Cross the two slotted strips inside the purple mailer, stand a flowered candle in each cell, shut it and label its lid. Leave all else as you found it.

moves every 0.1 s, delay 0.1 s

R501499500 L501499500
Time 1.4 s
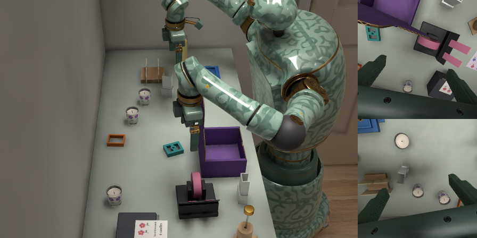C541 R497742612500600500520500402110e512694682 L508735501501600500521500402110e569704471

R501497500 L501497500
R501491501e503493500 L502491500e505486502
R502484501500500501500e505485500 L502483501500500501500e508475505
R503477501e507479499 L503476502e507470506
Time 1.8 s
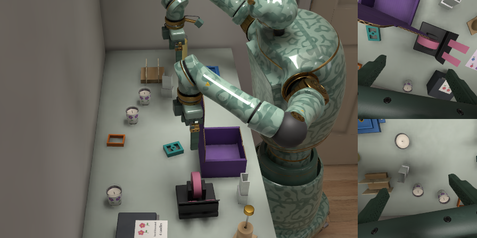C541 R497739612500600500520500402110e512692682 L508733500501600500521500402110e570701471

R502473500e508476498 L502473501e506469507
R500475500e508476498 L500474500e505470507
R500478500e507478499 L500477500e504473506
R501477500e507478499 L501478500e504474506
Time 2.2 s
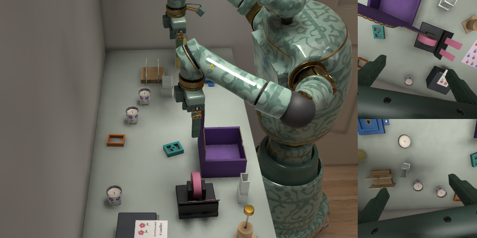C541 R497727612499600500520501402110e516680681 L509720501500600500521500402110e573685475

R501480500e506479499 L501480500e503477505
R501479500e506478499 L500479500e503476505
R500478500e507477498 L499479500e503475506
R500480500e506480498 L500480500e502477505
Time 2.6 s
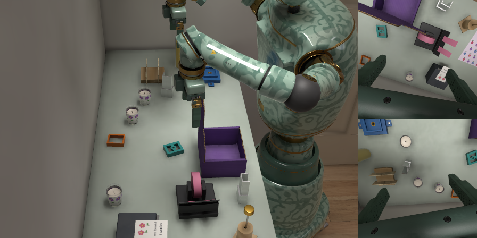C541 R497719612499600500520501402110e519672681 L508712501500600500521500402110e574677477

R500483500e504482498 L500482500e502479504
R499483499e504481498 L499483500e502479504
R499486500e504482498 L500487500e501481503
R500493500500500499500e502490499 L500493500e500489502
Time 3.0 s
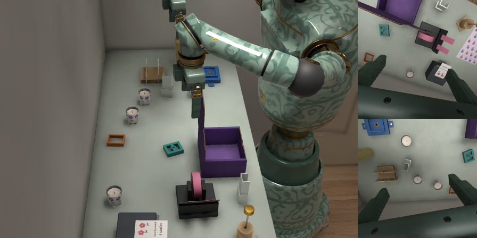C541 R497711612499600501520501402110e521664680 L508704501500600500521500402110e575667479

R500499500 L500498500500500499500
L499500500
hold
hold
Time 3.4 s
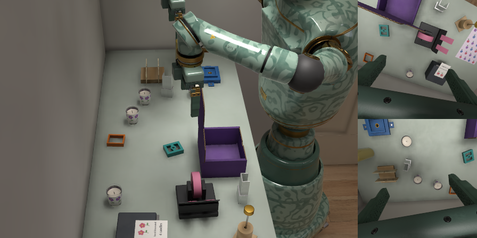C541 R497711612500600501520501402110e521661680 L507704500501600500521499402110e575664480

hold
B499503498
B497510494
B494520489
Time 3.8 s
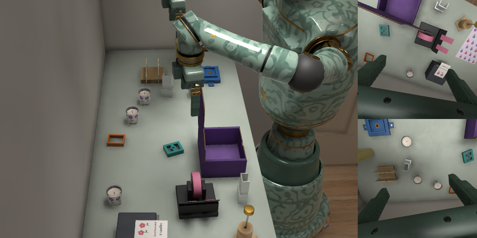C541 R497711612500600500519500402110e522661679 L508703501501600500520499402110e575664479

R502498498 B491530484
L503500497 B489537479
B488540477
B487541477
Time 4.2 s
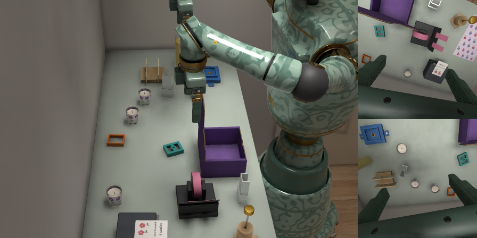C541 R506710604500600501513501401110e535661670 L510704492501600500514500401110e575664467

B488540478
B490535480
B492528484
B494519489
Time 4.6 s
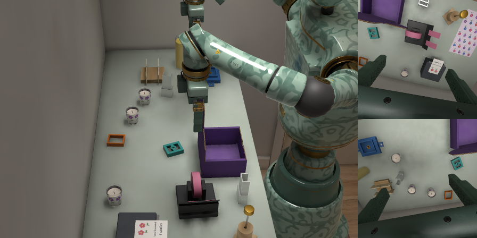C541 R514710596500600501507501400110e547661660 L511704484501600500508500400110e574664455

B497509495
hold
hold
hold
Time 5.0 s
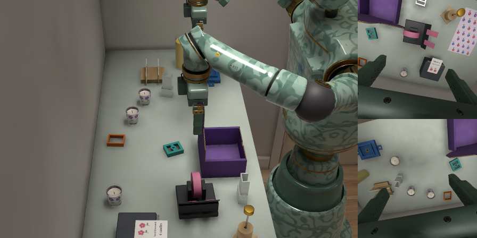C541 R515710596500600501506501400110e548661659 L511704484501600500507499400110e574664453

hold
hold
hold
hold
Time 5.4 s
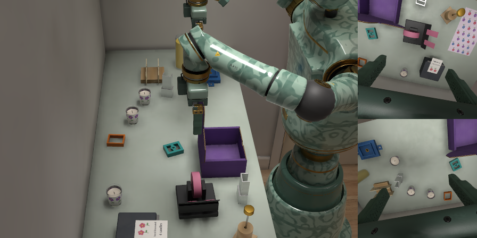C541 R515710595500600501506501400110e548661659 L511704483501600500507500400110e574664453

R499498504500502500500
R496497508500506500460
R491498516500511500460
R488502523500514500460
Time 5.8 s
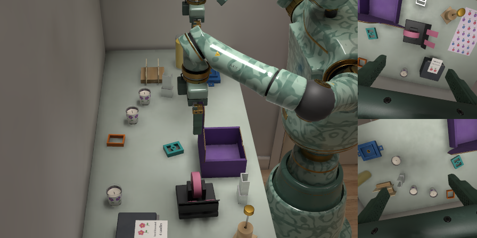C541 R513710598500600501500501400093e549661660 L511704483501600500507500400110e574664453

R485509527500517500460
R484516529500518500462
R484520529500518500500
R484522528500518501500
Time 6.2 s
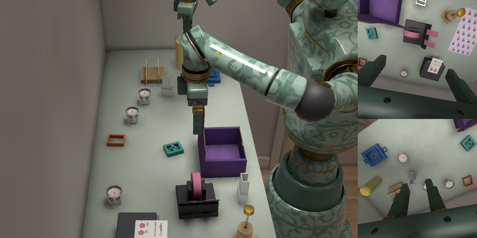C541 R507715610501600500475500403030e550664666 L511704483501600500507500400110e574664453

R485523527500518501500
R486524527500518500500
R485525526500518500500
R485525526501518500500
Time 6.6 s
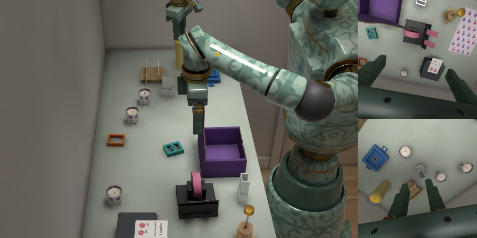C541 R499727624501600500446500416030e551673674 L511703483501600500507500400110e574664453

R486526525501518500500
R487526525500519501500
R486526525500518501500
R486527525500518500500
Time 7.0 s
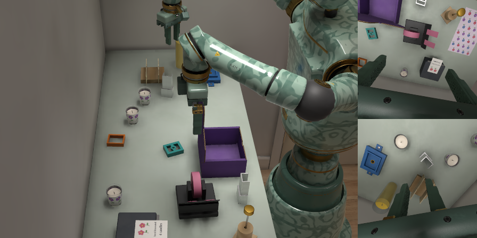C541 R493739635500600500425500434030e551680677 L511703483501600500507500400110e574664453

R487528523500518500500
R487528523500518501500
R487528523500518501500
R487529523500518501500
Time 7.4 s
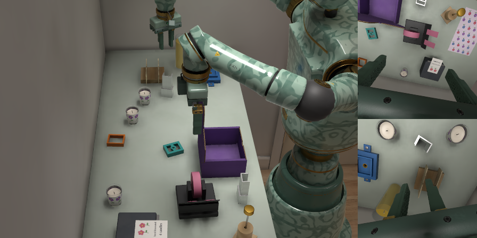C541 R487752645501600500409500458030e551687678 L511703483501600500507500400110e574664453

R488530521500518500500
R489530519500518500500
R491531517500517501500
R493530514500516501500
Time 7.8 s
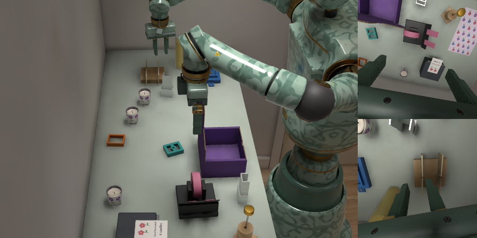C541 R482765654500600500401500484030e549695677 L511704483501600500507500400110e574664453

R495522509500512500500
R497513504500507500500
R499506501500503501500
hold
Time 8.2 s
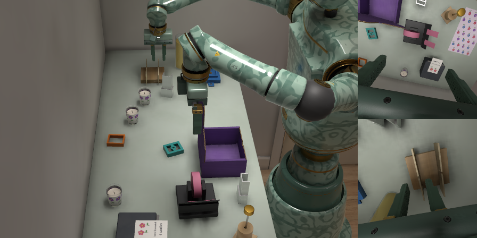C541 R481773657501600500400501496030e548699676 L511704483501600500507499400110e574664453

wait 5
R501499500
hold
hold
R500503500
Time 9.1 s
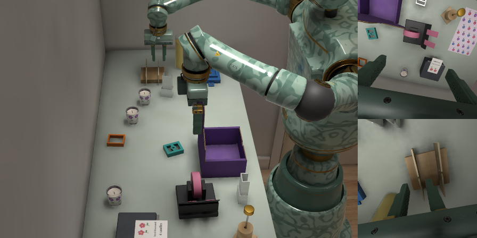C541 R481772657500600500400500496030e548699676 L511704483501600500507499400110e574664453

R499508500
R499516500
R499521500
R499521500
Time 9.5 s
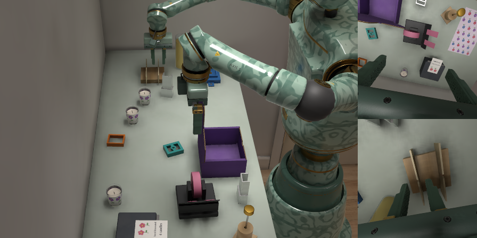C541 R480779657500600500400500496030e547703675 L511704483501600500507499400110e574664453

R500518499
R500513500
R500508500
hold
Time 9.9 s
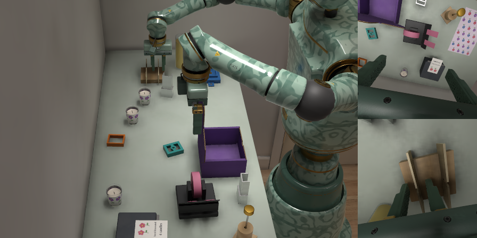C541 R480785657500600500400500496030e546706673 L511704483501600500507499400110e574664453

hold
R500499500500500500470
hold
hold
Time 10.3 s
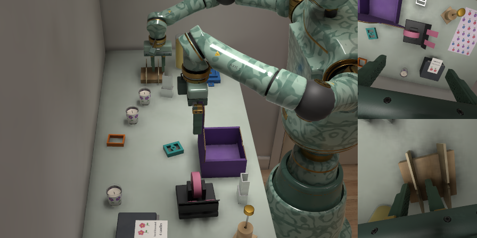C541 R480786657500600500400500496002e546707673 L511704483501600500507500400110e574664453

hold
hold
hold
R501496500
R501490500
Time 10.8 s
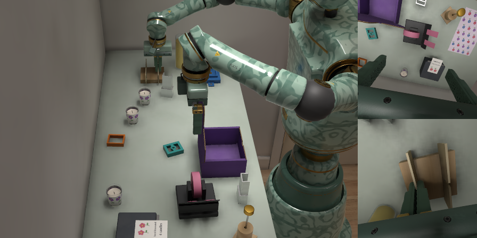C541 R480786657500600500400500496002e546707673 L511704483501600500507499400110e574664453

R499480500
R498470499
R496461496
R497457493
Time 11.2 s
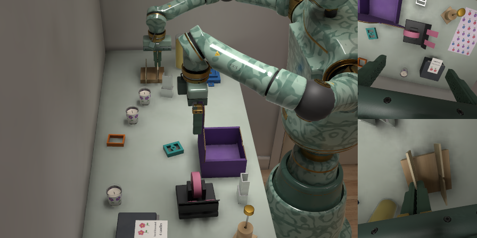C541 R479775656500600500400500496002e547700674 L511704483501600500507499400110e574664453

R506458488
R518463483
R530470479
R538476476500500499500
